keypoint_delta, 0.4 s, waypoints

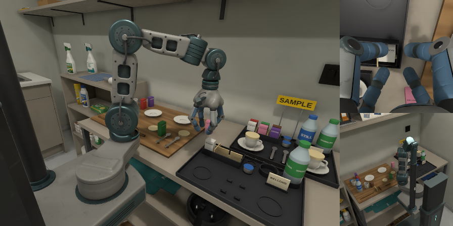R 150 317 618, 1 100 0, -22 0 98, 41, tips 0 -30 157, 30 0 157, 0 30 157, -30 0 157. Base. Camera 1319, 1 39 92, 100 -3 0

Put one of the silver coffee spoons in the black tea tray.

R369573566494500495502500506t500500500i500500500m500500500r500500500 B500500500
